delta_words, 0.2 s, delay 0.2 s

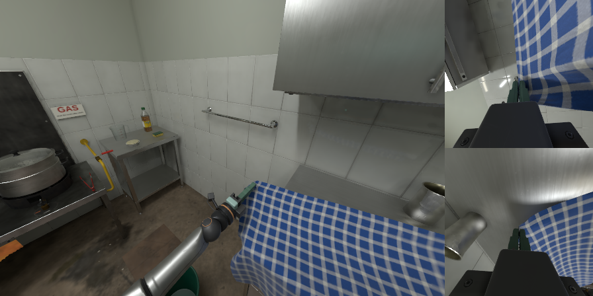R 685 423 223, -9 92 39, -80 16 -58, 2. L 121 413 450, 69 -12 71, 0 99 17, 2. Head -5 28. Camera 1428, 0 47 88, 100 0 0

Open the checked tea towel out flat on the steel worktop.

R right 43 down 45 away 40 tipnear 2 cw 6 tipright 8 close 2 L right 41 down 39 away 32 tipnear 6 cw 1 tipleft 6 close 2
